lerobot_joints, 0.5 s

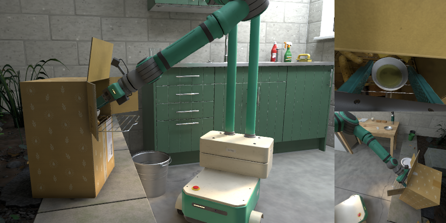R joints -37 75 124 93 12 1 99, 664 -269 742, 33 -78 -53, -92 -39 0, 84. Camera 1302 432 907, -85 -49 -18, -50 87 -1
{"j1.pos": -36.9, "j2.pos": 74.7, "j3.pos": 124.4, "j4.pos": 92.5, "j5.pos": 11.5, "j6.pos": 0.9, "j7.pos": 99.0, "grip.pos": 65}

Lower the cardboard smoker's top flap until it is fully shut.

{"j1.pos": -37.0, "j2.pos": 74.7, "j3.pos": 124.4, "j4.pos": 92.6, "j5.pos": 11.6, "j6.pos": 1.0, "j7.pos": 99.0, "grip.pos": 83}
